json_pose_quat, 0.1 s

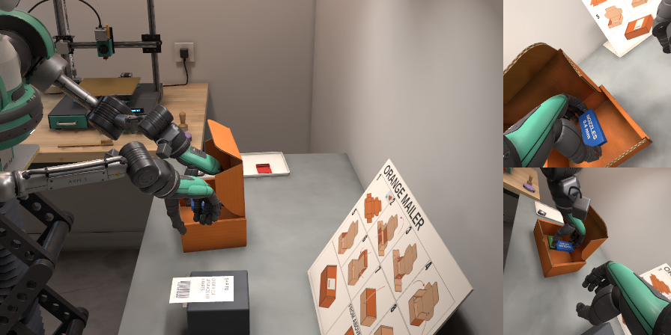R 464 -272 1000, 9 11 -99, 68 72 14, 30, tips 15 24 124, 21 69 126, 5 69 126, -13 70 121, -28 72 109. L 494 -82 949, -1 2 -100, -100 -3 1, 65, tips 15 -7 124, 21 -86 126, 4 -87 125, -13 -81 122, -27 -83 109. Base. Camera 510 -1272 1571, 7 91 -41, 100 -8 -1
{"right": {"position": [0.464, -0.272, 1.000], "rotation": [0.022, 0.366, 0.928, 0.067], "gripper": 0.030, "thumb": [0.015, 0.024, 0.124], "index": [0.021, 0.069, 0.126], "middle": [0.005, 0.069, 0.126], "ring": [-0.013, 0.070, 0.121], "little": [-0.028, 0.072, 0.109]}, "left": {"position": [0.494, -0.082, 0.949], "rotation": [0.005, -0.718, 0.695, 0.011], "gripper": 0.065, "thumb": [0.015, -0.007, 0.124], "index": [0.021, -0.086, 0.126], "middle": [0.004, -0.087, 0.125], "ring": [-0.013, -0.081, 0.122], "little": [-0.027, -0.083, 0.109]}, "base": [0.000, 0.000, 0.000]}

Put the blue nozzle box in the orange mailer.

{"right": {"position": [0.464, -0.272, 1.001], "index": [0.022, 0.069, 0.125], "middle": [0.004, 0.069, 0.126], "little": [-0.028, 0.072, 0.110]}, "left": {"position": [0.503, -0.081, 0.907], "rotation": [0.004, -0.719, 0.695, 0.006], "gripper": 0.050, "thumb": [0.016, -0.022, 0.124], "index": [0.020, -0.077, 0.125], "middle": [0.004, -0.081, 0.125], "ring": [-0.013, -0.082, 0.122]}}
